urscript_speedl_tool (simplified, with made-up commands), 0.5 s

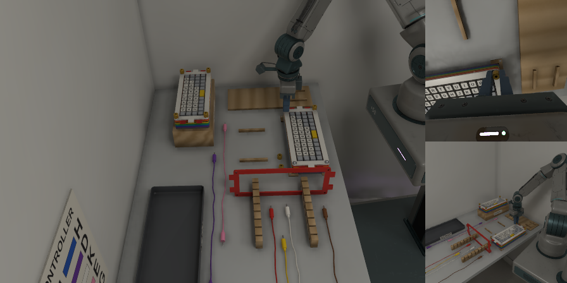R 183 919 1149, 0 100 1, 11 -1 99, 13. Base. Camera 980, -5 68 73, 100 7 0

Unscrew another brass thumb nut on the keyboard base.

speedl(in_tool([-0.001, 0.001, 0.000, 0.01, 0.00, 1.08]), a=5)
rq_move(195)
set_base([0.000, 0.000, 0.004])
